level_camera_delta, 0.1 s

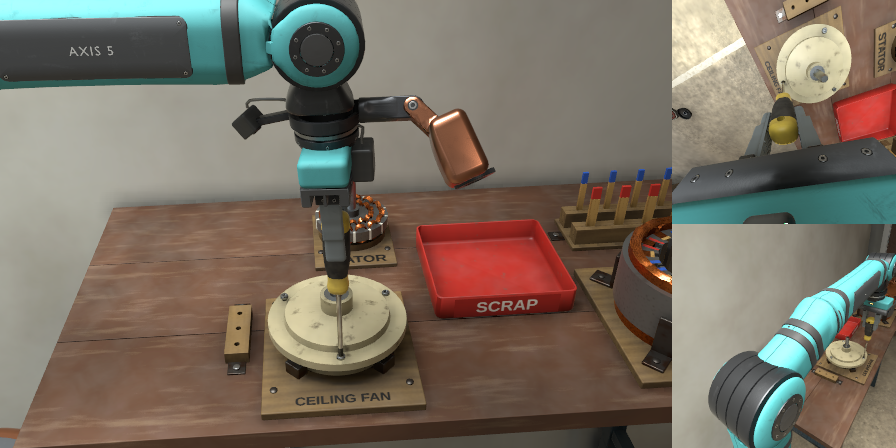R -9 410 617, 6 100 -1, 9 0 100, 31. Camera 639, -1 53 84, 100 3 0

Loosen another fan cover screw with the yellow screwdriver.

R499501500500423501491
